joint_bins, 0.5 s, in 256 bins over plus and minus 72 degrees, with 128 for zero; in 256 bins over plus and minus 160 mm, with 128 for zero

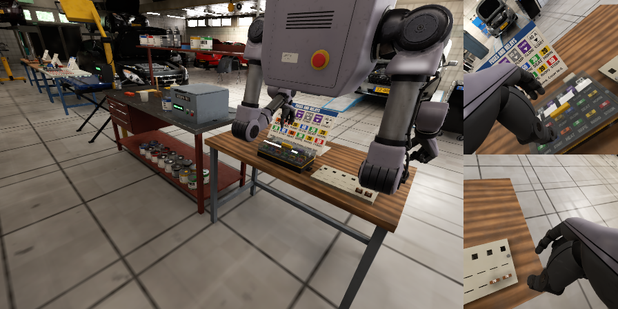R joints -14 6 134 0 -94 52, 355 -282 249, -1 39 -92, 72 -64 -28, 23, tips 15 20 124, 23 73 125, 5 43 74, -11 40 66, -27 38 59. L joints -18 0 135 2 -79 -3, 362 262 247, 3 -1 -100, -100 5 -3, 60, tips 15 -9 124, 24 -84 125, 5 -84 125, -14 -85 122, -36 -84 109. Torso joints 664. Base. Camera -675 -312 631, 65 61 -46, 70 -71 4

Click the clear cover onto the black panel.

done
